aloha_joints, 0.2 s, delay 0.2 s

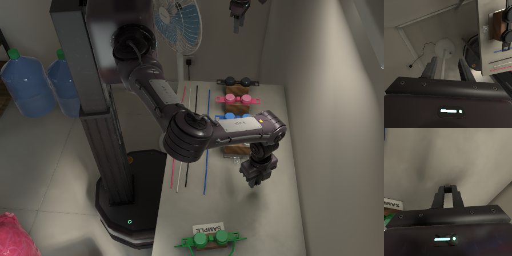R joints 95 72 -121 100 -64 -3 7, 418 -398 53, 0 -1 -100, 94 35 0, 17. L joints 118 49 -127 98 -73 16 102, 502 290 195, 0 0 -100, -55 -83 0, 47. Torso joints 763. Base. Camera 133 -992 1057, 8 65 -76, 99 -13 -1
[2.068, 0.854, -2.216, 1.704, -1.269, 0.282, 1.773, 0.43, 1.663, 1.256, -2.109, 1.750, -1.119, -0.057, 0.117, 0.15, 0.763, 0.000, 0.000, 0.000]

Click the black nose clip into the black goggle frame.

[2.068, 0.852, -2.216, 1.701, -1.269, 0.284, 1.771, 0.43, 1.788, 1.203, -2.022, 1.908, -1.309, -0.016, 0.138, 0.00, 0.762, 0.000, 0.000, 0.000]
